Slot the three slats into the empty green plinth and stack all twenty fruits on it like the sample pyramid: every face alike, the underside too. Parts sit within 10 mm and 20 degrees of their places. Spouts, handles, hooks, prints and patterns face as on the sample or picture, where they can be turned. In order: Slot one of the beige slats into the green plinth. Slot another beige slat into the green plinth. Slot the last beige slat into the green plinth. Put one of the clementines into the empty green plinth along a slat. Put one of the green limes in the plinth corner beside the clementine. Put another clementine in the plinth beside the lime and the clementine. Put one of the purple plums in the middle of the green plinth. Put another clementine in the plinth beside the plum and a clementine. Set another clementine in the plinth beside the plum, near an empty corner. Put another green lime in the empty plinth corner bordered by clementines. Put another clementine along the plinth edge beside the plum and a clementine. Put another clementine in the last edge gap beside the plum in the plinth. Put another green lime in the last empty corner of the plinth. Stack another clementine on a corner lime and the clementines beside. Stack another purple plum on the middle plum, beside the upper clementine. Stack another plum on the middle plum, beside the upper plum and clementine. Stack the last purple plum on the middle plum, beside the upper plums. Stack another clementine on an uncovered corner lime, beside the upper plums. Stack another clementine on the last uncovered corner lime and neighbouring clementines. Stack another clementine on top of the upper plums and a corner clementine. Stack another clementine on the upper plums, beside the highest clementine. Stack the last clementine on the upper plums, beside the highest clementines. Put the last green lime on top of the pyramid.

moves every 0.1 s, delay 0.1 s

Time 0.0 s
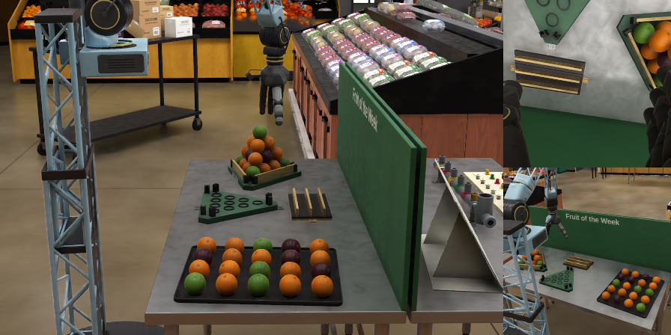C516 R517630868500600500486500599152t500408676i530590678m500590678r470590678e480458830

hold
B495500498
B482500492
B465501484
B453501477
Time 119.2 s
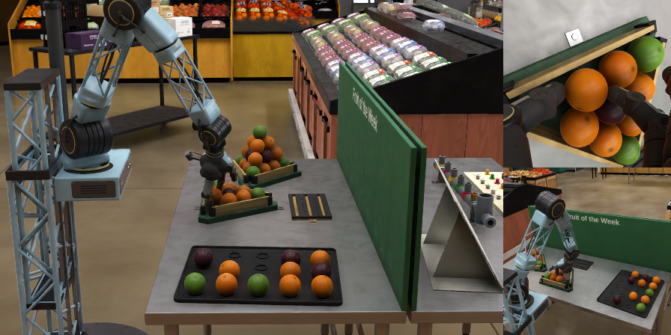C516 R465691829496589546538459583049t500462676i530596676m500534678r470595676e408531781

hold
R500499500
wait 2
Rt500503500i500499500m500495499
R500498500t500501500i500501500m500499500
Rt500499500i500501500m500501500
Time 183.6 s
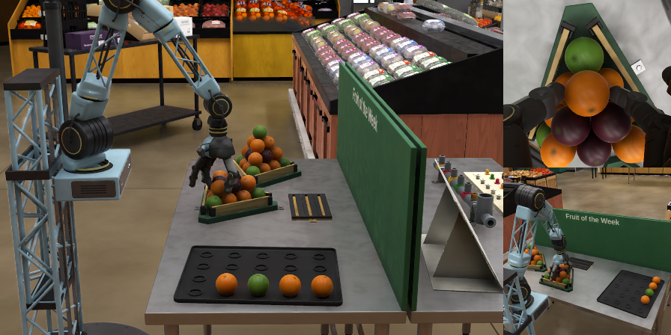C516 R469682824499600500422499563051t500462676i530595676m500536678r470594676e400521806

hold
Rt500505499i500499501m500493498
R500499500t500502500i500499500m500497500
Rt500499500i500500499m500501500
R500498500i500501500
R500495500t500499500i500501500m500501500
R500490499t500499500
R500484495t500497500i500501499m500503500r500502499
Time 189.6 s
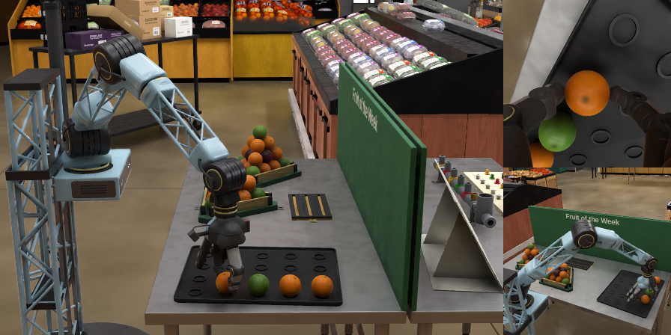C516 R480695673500600500456500590051t500462676i530609669m500536678r470609670e408562738

R499470528
R498473542500501500500i500494503r500501499
R497479554500502500500
R496485557500504500500i500496502
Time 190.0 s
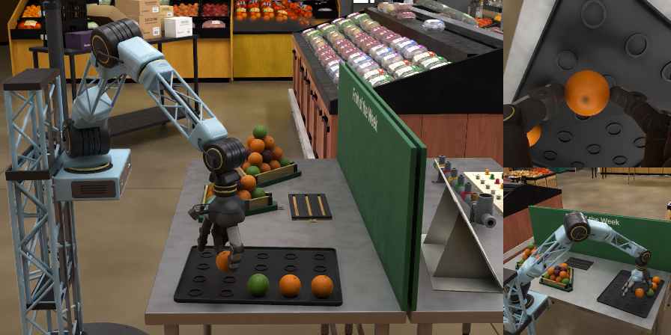C516 R479684688500600499457501590051t500462676i530601674m500536678r470604673e404550748

R496488559501504501500i500495502
R497489559501505501500
R497490559501505501500
R497491559501505500500i500497501
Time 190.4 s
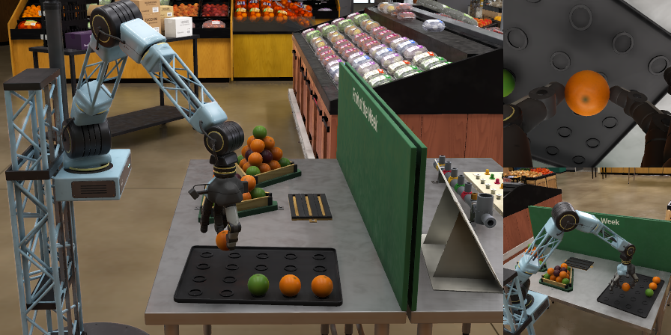C516 R478680711500600499463501593051t500462676i530596675m500536678r470603673e403539762

R496491560501505500500
R496490560501505500500
R497490560501505500500
R497490559501505500500
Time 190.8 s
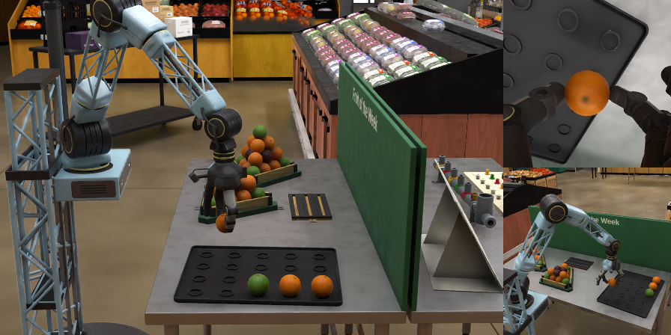C516 R477677732500600499469500595051t500462676i530594676m500536678r470603673e401532773

R497490559501505501500
R497490560501505501500
R497491559501506500500
R497491559500506500500
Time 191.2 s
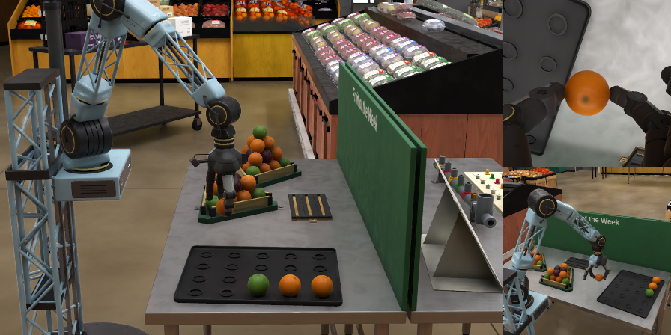C516 R476673759500600500477500597051t500462676i530594676m500536678r470603673e397524790

R497490559500505500500
R497490560501505500500
R496491559501505500500
R496491559501505501500
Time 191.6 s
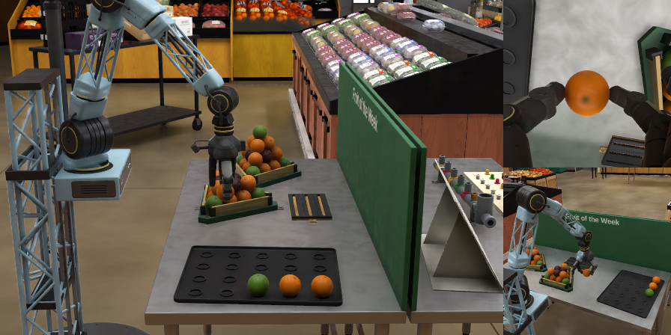C516 R475669783500600499485501599051t500462676i530594676m500536678r470603673e393520802

R497491560501505501500
R497491560501505500500
R496491559501505500500
R497491559501505500500
